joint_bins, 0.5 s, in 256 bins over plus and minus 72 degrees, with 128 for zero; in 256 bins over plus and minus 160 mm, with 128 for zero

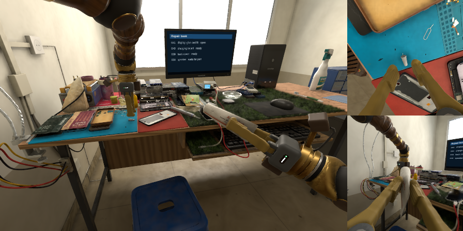R joints 66 14 71 64 46 -53 -140, 504 110 872, 11 96 27, 97 -5 -22, 10. L joints 92 6 -63 53 -108 70 75, 541 513 806, -1 0 -100, 76 64 -1, 26. Torso joints 352. Camera 165 52 1031, 76 52 -40, 56 -83 -1

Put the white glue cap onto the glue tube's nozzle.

128 128 128 128 128 128 128 21 124 130 130 124 130 126 128 66 128
